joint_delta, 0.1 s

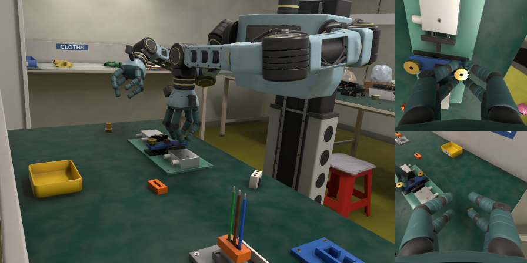R joints -39 44 49 131 92 -65 55, 405 -351 139, 65 47 -59, 59 -81 0, 25, tips 19 -21 131, 19 21 131, -19 21 131, -19 -21 131. L joints 83 3 -93 95 -98 87 -90, 364 -81 50, 0 0 -100, -100 2 0, 8, tips 19 12 131, 19 -12 131, -19 -12 131, -19 12 131. Torso joints 639. Base. Camera 934 649 319, -63 -73 -27, -77 64 6

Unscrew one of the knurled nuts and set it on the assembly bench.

R500500500500500500500501t500500500i500500500m500500500r500500500 L511500489497516487117501t500500500i500500499m500500499r500499500 B500500500
